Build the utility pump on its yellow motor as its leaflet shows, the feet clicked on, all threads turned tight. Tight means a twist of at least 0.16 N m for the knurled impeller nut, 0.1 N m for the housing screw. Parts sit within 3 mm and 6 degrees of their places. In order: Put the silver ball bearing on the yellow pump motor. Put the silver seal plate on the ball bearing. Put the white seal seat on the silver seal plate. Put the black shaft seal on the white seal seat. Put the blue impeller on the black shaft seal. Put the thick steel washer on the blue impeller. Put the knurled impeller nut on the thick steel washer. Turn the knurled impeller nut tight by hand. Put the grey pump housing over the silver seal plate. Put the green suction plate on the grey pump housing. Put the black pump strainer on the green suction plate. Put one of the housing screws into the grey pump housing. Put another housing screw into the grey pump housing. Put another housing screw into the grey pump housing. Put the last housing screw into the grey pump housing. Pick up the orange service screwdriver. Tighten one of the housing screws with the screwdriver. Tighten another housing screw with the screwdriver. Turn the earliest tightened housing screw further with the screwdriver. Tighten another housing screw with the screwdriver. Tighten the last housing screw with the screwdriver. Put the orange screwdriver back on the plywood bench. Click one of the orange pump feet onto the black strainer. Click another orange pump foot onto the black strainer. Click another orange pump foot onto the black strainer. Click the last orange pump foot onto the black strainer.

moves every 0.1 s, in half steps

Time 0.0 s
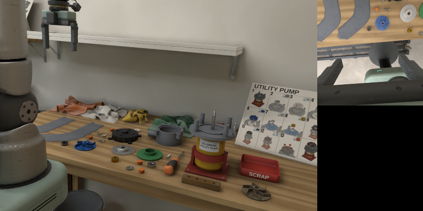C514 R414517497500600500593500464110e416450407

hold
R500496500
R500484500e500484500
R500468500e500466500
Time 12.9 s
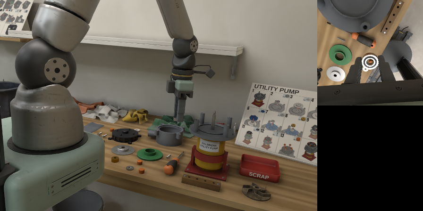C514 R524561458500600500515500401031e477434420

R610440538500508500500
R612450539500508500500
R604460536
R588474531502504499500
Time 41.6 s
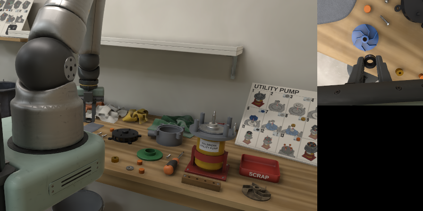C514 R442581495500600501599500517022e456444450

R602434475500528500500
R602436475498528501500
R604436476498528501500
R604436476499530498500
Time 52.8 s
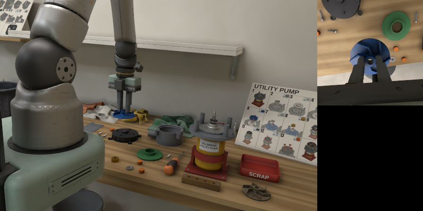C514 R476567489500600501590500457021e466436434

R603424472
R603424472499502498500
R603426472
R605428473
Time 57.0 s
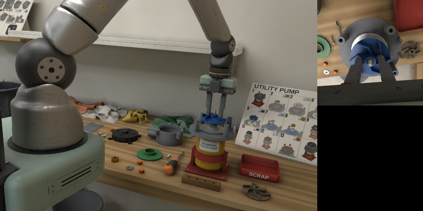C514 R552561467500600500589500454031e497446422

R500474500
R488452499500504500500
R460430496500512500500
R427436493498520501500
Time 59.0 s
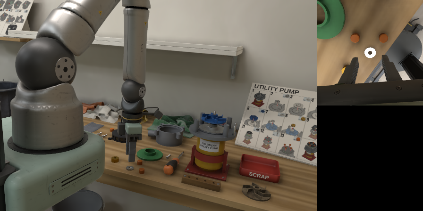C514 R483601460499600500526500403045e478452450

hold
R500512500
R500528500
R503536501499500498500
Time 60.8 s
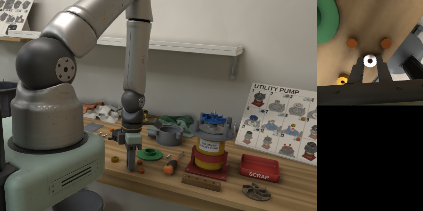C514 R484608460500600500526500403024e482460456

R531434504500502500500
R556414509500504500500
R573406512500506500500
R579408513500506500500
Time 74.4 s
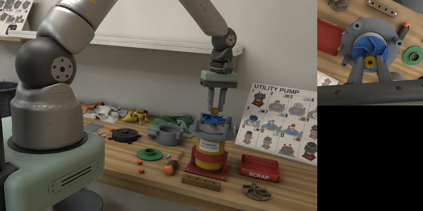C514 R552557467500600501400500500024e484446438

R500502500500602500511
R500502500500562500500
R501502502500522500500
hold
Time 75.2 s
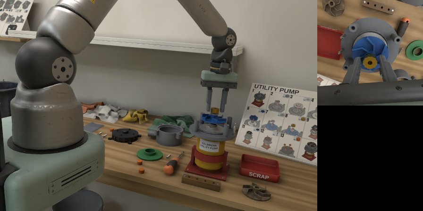C514 R552557467500600500400500491035e484446439

R500498500500382500500
R500500500500382500500
R500500500500382500500
R500500500502382499500
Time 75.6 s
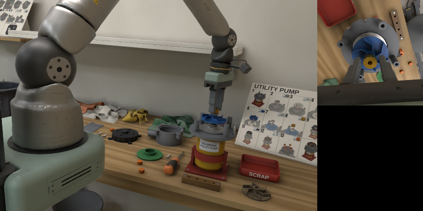C514 R552557467500600500445500417035e488445432

R500500500502382499500e524496463
R500500500500382500500
R500500500500384500500
R500500500500382500500
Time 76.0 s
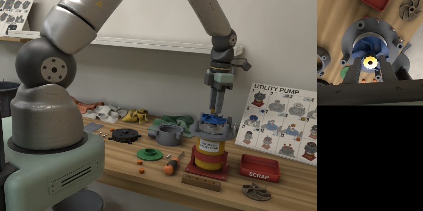C514 R552557467500600501531501405035e493444425

R500500500500382500500
R500500500500384500500
R500500500500384500500
R500500500502382499500
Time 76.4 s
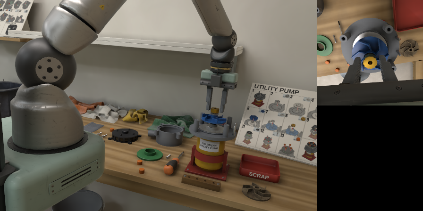C514 R552557467500600500593501464035e497445419

R500502500502382499500
R500500500499382498500
R500500500499382498500
R500500500500384500500e527510466
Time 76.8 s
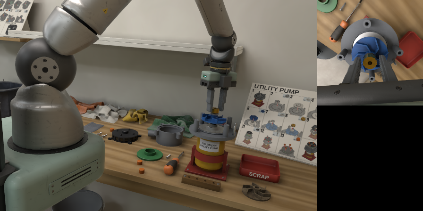C514 R552557467500600500586500551035e501446413

R499502498500388500500
R502500499502404499500
R498500501500428500500
R500500500500462500500
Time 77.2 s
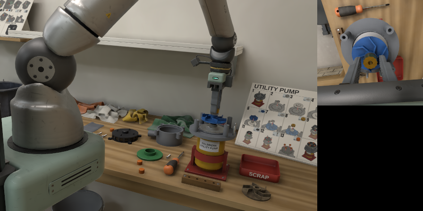C514 R552557467500600500539500592035e506448407

hold
hold
R500500500500500500465
hold
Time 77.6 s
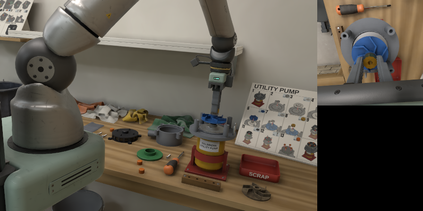C514 R552557467500600501537499593025e506448407

hold
hold
R500500500500508500500
R500500500500550500500
R500500500498596501500
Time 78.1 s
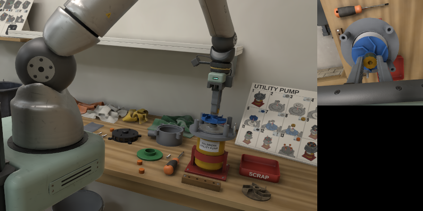C514 R552557467500600501551499586025e505447408

R498500501498614501500
R500500500500616500500
R500500500500618500500
R500500500498618501500
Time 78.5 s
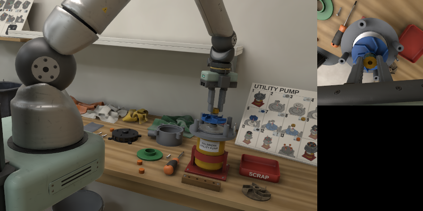C514 R552557467500600500599500515025e500445415

R500500500500618500500
R500500500500618500500
R500500500500618500500
R500500500500618500500
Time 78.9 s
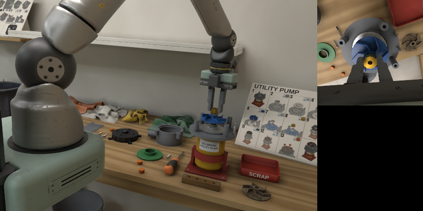C514 R552557467500600500573500432025e495444422

R500500500500618500500
R500500500501616502500e486502521
R500500500500616500500
R500500500500618500500
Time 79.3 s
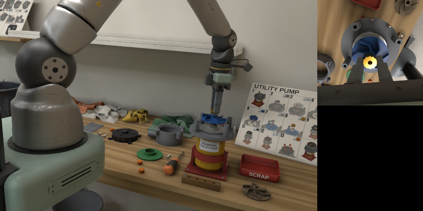C514 R552557467500600500494500400025e491444427

R500500500500618500500
R500500500500618500500
R500500500500618500500
R500500500500618500500
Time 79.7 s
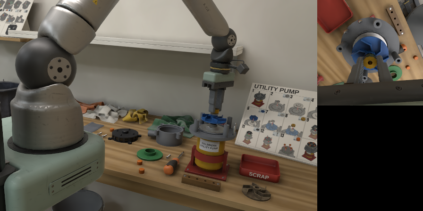C514 R552557467500600501418500443025e487445434

R500500500498618501500
R500500500498612501500
R500500500500594500500
R500500500500572500511
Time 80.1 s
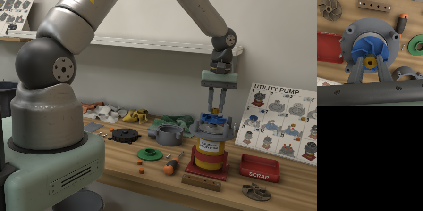C514 R552557467500600500402500521024e483447441

R500500500500540500500
hold
hold
hold
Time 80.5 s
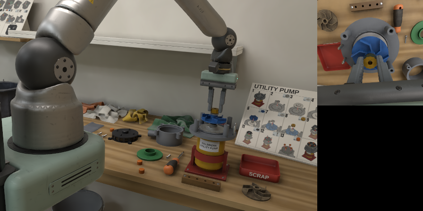C514 R552557467500600500407500538024e482447442

hold
R500500500500492500500
R499500498500450500500
R500500500500406500500
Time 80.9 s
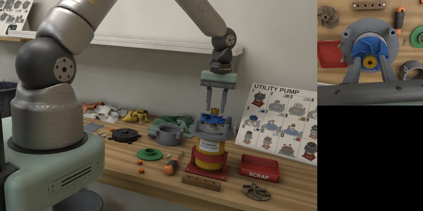C514 R552557467500600500405500531035e483447441

R500500500500386500500e524488463
R500500500500382500500
R501500497500382500500
R500500500500382500500
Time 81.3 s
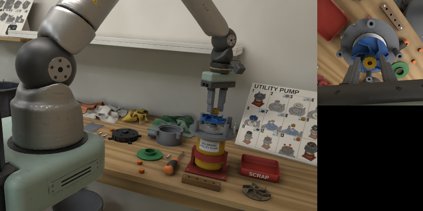C514 R552557467500600500421500439035e487445433

R501500502501384502500
R500500500501384502500
R500500500502382499500
R500498500502382499500
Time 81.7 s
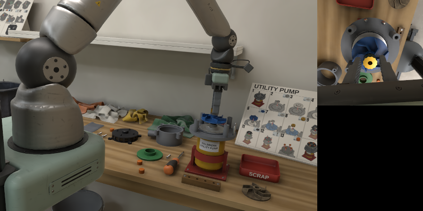C514 R552557467500600500497500400035e492444427

R500500500500382500500
R500502500500382500500
R500500500500384500500
R500500500500384500500
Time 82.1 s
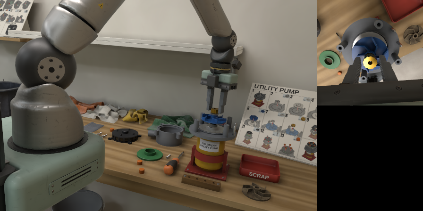C514 R552557467500600500576500435035e496444421

R500500500500382500500
R500500500500382500500
R500500500500382500500
R500500500500382500500e525508465
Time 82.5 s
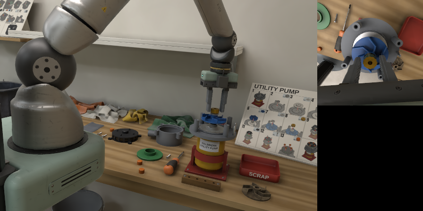C514 R552557467500600500598500519035e501445415

R500500500500384500500
R500500500500388500500
R500500500502404499500
R499502498500428500500
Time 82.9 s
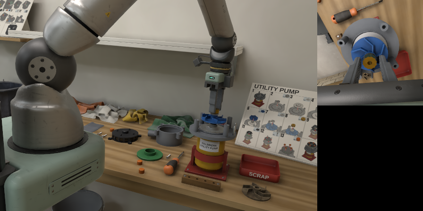C514 R552557467500600500553500585035e505448408

R500500500500462500500
R501500502500488500500
R500500500
hold
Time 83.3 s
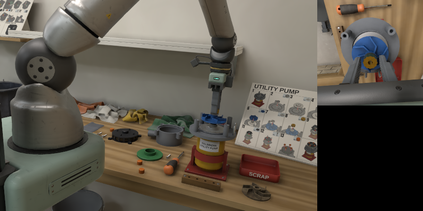C514 R552557467500600500537500593035e506448407

hold
hold
R500500500500500500465
hold
hold
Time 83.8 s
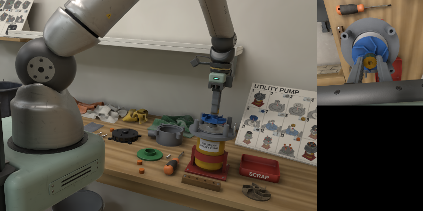C514 R552557467500600500537500593024e506448407

hold
R500500500500526500500
R500500500500574500500
R500500500500608500500
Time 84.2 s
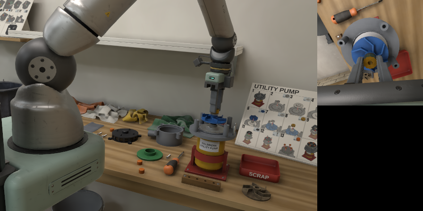C514 R552557467500600500568500573024e505447409

R500500500500616500500
R500500500500618500500
R500500500500618500500
R500500500500618500500
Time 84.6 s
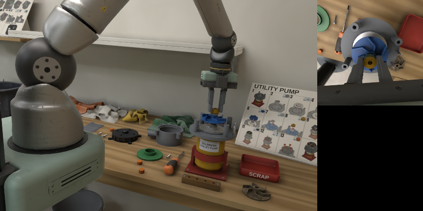C514 R552557467500600500600500492024e500445416

R500500500501618502500
R500500500501616502500
R500500500500618500500e484498522
R500500500500618500500
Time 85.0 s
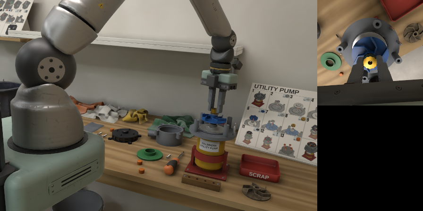C514 R552558467500600500557500418024e495444422

R500500500501618502500
R500500500501618502500
R500500500500616500500
R500500500500616500500
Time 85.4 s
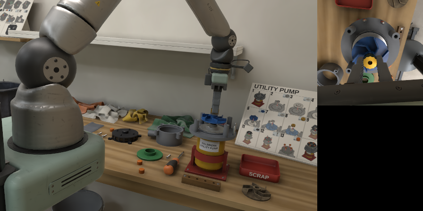C514 R552558467500600500483500402024e491444428

R500500500501618502500
R500500500500618500500
R500500500500618500500
R500500500501618502500
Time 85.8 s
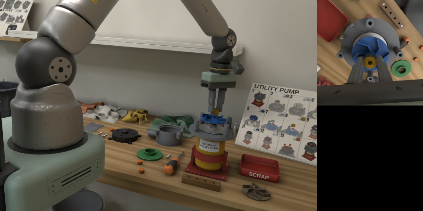C514 R552558467500600501407500462024e486445435

R500500500498618501500
R500500500498606501500
R500500500501584502500
R500500500501554502511
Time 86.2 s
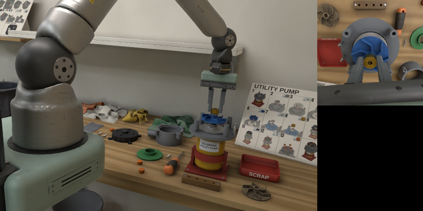C514 R552558467500600501405500532024e482447441

R500500500500524500500
hold
hold
R499500498501472502500
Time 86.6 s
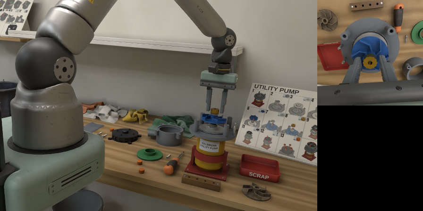C514 R552558467500600501406500535035e482447442

R500500500500426500500
R500500500500394500500
R500500500500382500500
R500500500500382500500
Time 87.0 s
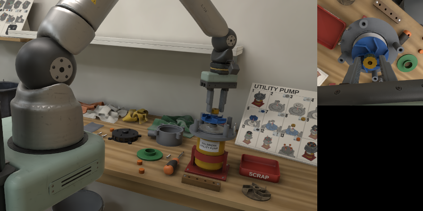C514 R552558467500600500409500459035e485446436

R500500500500382500500
R500500500500382500500e524494463
R500500500502382499500
R500498500502382499500
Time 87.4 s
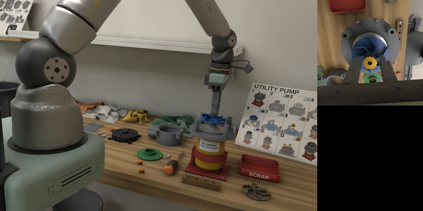C514 R552558467500600501476501403035e490444429

R500500500500382500500
R500500500500384500500
R500500500500384500500
R500500500500382500500
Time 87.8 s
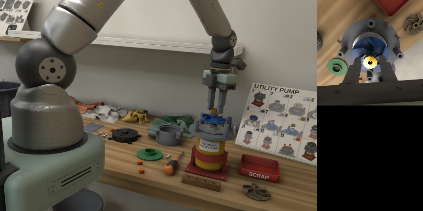C514 R552557467500600500560501420035e494444423

R500502500500382500500
R500500500500382500500
R500500500502382499500
R500500500502384499500
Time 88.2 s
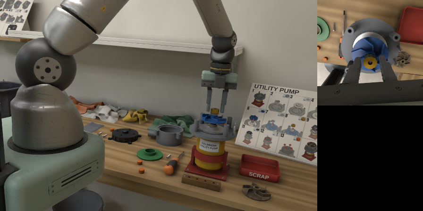C514 R552558467500600501600500497035e499445417

R499500498500384500500
R500500500500382500500
R500500500500382500500e527510466
R500500500502394499500
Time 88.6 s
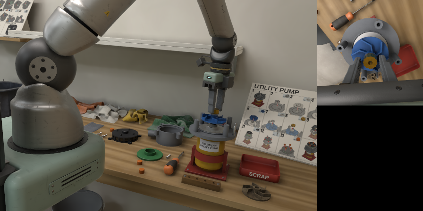C514 R552557467499600500566500575035e504447410

R500500500502416499500
R500502500500446500500
R500500500500476500500
hold
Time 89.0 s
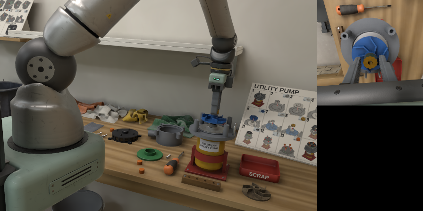C514 R552558467500600501537500593035e507448407

hold
hold
R500500500500502500465
hold
hold
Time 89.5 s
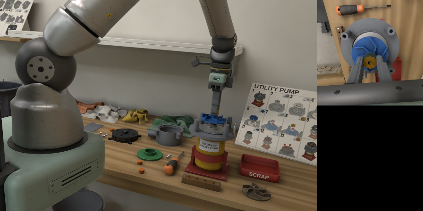C514 R552558467500600501538500593024e507448407

hold
R500502500500526500500
R500502500499574498500
R500502500497608499500
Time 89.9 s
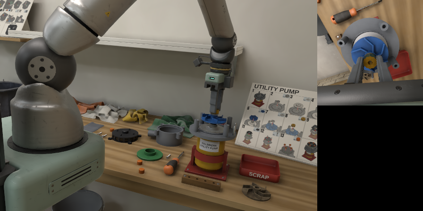C514 R552558467500600500568500573024e505447409

R500502500498618501500
R500502500500618500500
R500502500500618500500
R500502500500618500500
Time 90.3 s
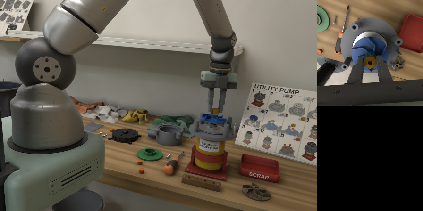C514 R552558467500600500600500492024e500445416

R500502500500618500500
R500502500500618500500
R500502500500618500500
R500502500500618500500
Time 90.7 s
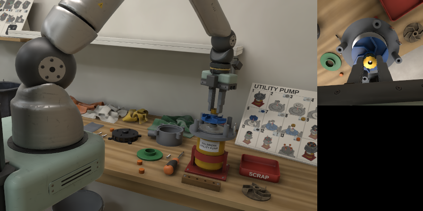C514 R552558467500600500556500417024e495444423

R500502500500616500500e485502523
R500502500500616500500
R500502500500618500500
R500502500500618500500
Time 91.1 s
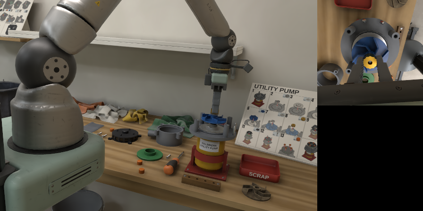C514 R552558467500600500471500404024e491444429

R500502500500618500500
R500502500500618500500
R500502500500618500500
R500502500500616500500
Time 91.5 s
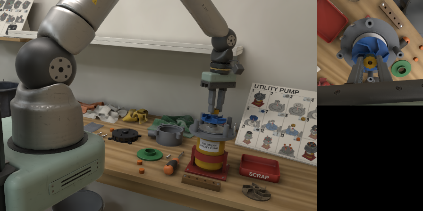C514 R552558467500600500407500463024e486445435

R500502500500618500500
R500502500500606500500
R500502500500584500500
R500502500500554500511
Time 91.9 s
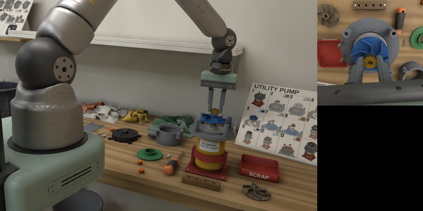C514 R552558467500600500406500533024e482447441

R500502500500524500500
hold
hold
R500500500500472500500
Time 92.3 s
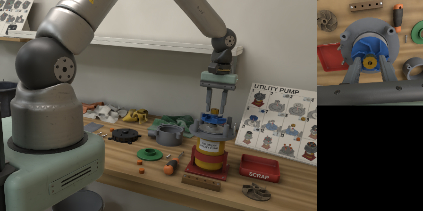C514 R552558467500600500407500536035e482448442

R500500500500424500500
R500498500500394500500
R500498500500384500500
R500500500500382500500
